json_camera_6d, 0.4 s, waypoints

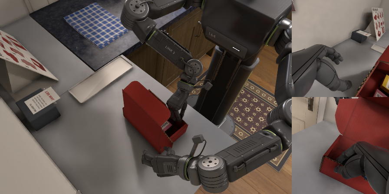R 130 86 906, 12 83 55, -75 44 -49, 0, tips 13 34 103, 21 43 106, 5 43 105, -9 35 47, -18 35 43. L 32 168 723, -20 -16 97, 96 -20 17, 50, tips 12 -8 104, 20 -71 105, 6 -71 105, -9 -34 56, -18 -33 50. Base. Camera 841, 2 -57 -82
{"right": {"position": [0.130, 0.086, 0.906], "rotation": [0.649, 0.348, -0.676, -0.750, 0.438, -0.495], "gripper": 0.000, "thumb": [0.013, 0.034, 0.103], "index": [0.021, 0.043, 0.106], "middle": [0.005, 0.043, 0.105], "ring": [-0.009, 0.035, 0.047], "little": [-0.018, 0.035, 0.043]}, "left": {"position": [0.032, 0.168, 0.723], "rotation": [-0.170, -0.966, -0.194, 0.964, -0.204, 0.171], "gripper": 0.050, "thumb": [0.012, -0.008, 0.104], "index": [0.020, -0.071, 0.105], "middle": [0.006, -0.071, 0.105], "ring": [-0.009, -0.034, 0.056], "little": [-0.018, -0.033, 0.050]}, "base": [0.000, 0.000, 0.000]}

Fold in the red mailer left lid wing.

{"right": {"position": [0.129, 0.088, 0.908], "rotation": [0.650, 0.349, -0.675, -0.750, 0.439, -0.495], "gripper": 0.000, "thumb": [0.020, 0.072, 0.076], "index": [0.013, 0.021, 0.093], "middle": [0.003, 0.024, 0.091], "ring": [-0.009, 0.035, 0.047], "little": [-0.018, 0.035, 0.043]}, "left": {"position": [0.041, 0.162, 0.730], "rotation": [-0.181, -0.963, -0.197, 0.959, -0.218, 0.180], "gripper": 0.050, "thumb": [0.012, -0.008, 0.104], "index": [0.020, -0.071, 0.105], "middle": [0.006, -0.071, 0.105], "ring": [-0.009, -0.034, 0.056], "little": [-0.018, -0.033, 0.050]}, "base": [0.000, 0.000, 0.000]}
